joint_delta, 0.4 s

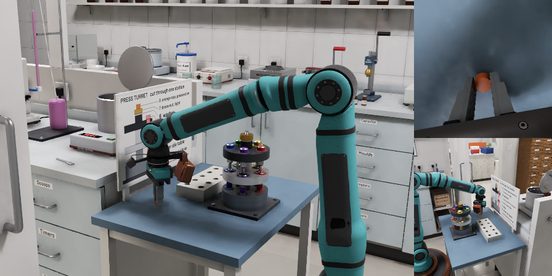R joints -21 1 112 0 66 135, 607 208 831, 0 0 -100, 91 -41 0, 21. Camera -548 1196 1442, 67 -70 -26, -72 -69 1

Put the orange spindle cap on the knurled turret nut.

R499494485500522501480
